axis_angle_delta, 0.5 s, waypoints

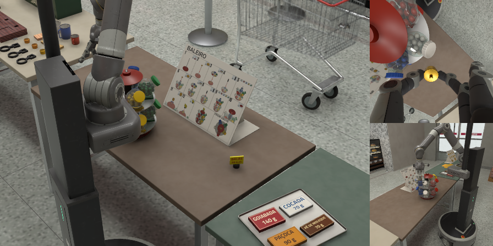R 247 509 306, -3 3 -100, -77 64 4, 28, tips 0 -28 175, 30 102 174, 0 24 177, -30 95 176. Base. Camera -460 -1587 1493, 38 72 -58, 88 -47 -1

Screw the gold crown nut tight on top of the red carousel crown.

position: 2.9 -10.3 6.5; rotation: -0.02 0.00 1.00 34.3; gripper: 1.3; thumb: 0.0 2.3 -0.9; index: 0.0 0.6 -0.4; middle: 0.0 -3.4 -1.6; ring: 0.0 0.0 0.0
base: 0.0 0.0 0.0
